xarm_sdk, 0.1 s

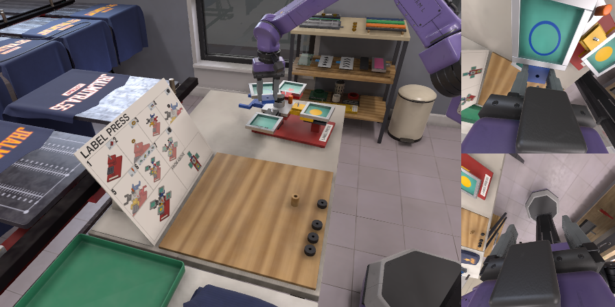R 359 11 389, 0 0 -100, 0 -100 0, 94. L 489 512 186, -1 1 -100, -30 -95 0, 39. Base. Camera -416 963 693, 76 -27 -59, -35 -93 -4
right.set_servo_cartesian([358.5, 11.3, 389.3, -180.0, 0.0, 0.0])
right.set_gripper_position(850)
left.set_servo_cartesian([489.3, 511.5, 186.0, -179.8, 0.4, -17.5])
left.set_gripper_position(355)
base.move(0.0, 0.0, 0.0)

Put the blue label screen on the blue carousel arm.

right.set_servo_cartesian([358.5, 11.3, 389.4, -179.9, 0.1, 0.0])
left.set_servo_cartesian([548.2, 495.7, 182.8, -180.1, -0.3, 11.0])
left.set_gripper_position(265)
base.move(-0.2, 0.0, 0.0)
